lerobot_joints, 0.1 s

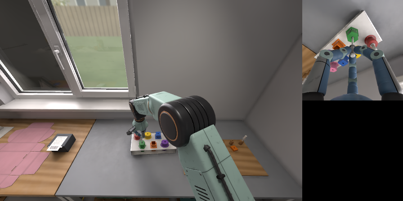R joints -30 43 77 -6 54 8, 529 293 185, 4 -2 -100, 91 42 3, 7, tips 0 -12 146, 10 5 146, -9 5 146. Torso joints 310. Base. Camera 57 213 799, 81 3 -58, 4 -100 0
{"j1.pos": -29.6, "j2.pos": 43.3, "j3.pos": 77.1, "j4.pos": -5.9, "j5.pos": 53.7, "j6.pos": 8.1, "grip.pos": 5, "thumb_x.pos": 0.0, "thumb_y.pos": -12.1, "thumb_z.pos": 145.9, "index_x.pos": 10.3, "index_y.pos": 5.2, "index_z.pos": 146.3, "middle_x.pos": -9.5, "middle_y.pos": 5.4, "middle_z.pos": 146.4, "t1.pos": 310.3, "forward.pos": 0.0, "left.pos": 0.0, "turn_left.pos": 0.0}

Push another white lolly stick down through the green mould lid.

{"j1.pos": -29.6, "j2.pos": 44.9, "j3.pos": 77.6, "j4.pos": -6.0, "j5.pos": 51.6, "j6.pos": 8.3, "grip.pos": 0, "thumb_x.pos": 0.0, "thumb_y.pos": -5.1, "thumb_z.pos": 142.8, "index_x.pos": 0.4, "index_y.pos": 0.1, "index_z.pos": 141.0, "middle_x.pos": 0.0, "middle_y.pos": -0.3, "middle_z.pos": 141.1, "t1.pos": 310.3, "forward.pos": 0.1, "left.pos": 0.0, "turn_left.pos": 0.0}
